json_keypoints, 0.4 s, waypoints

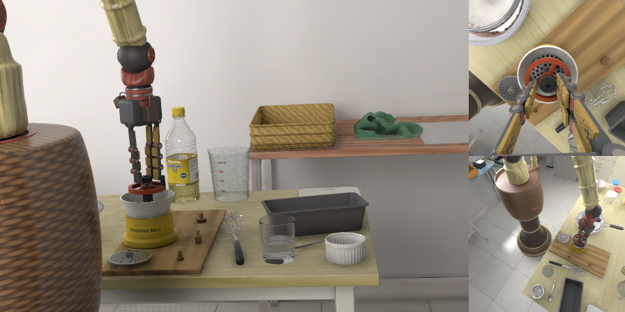R 635 122 184, -1 0 -100, 97 -26 -1, 35. Base. Camera -827 -961 595, 85 49 -21, 49 -87 -6
{"arm": {"points": [635.4, 122.3, 303.8, 607.8, 129.0, 183.9, 661.3, 114.9, 183.6]}, "base": [0.0, 0.0, 0.000]}

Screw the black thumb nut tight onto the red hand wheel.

{"arm": {"points": [635.4, 122.1, 304.1, 610.4, 109.7, 184.2, 660.0, 134.2, 184.0]}, "base": [0.1, 0.0, 0.000]}
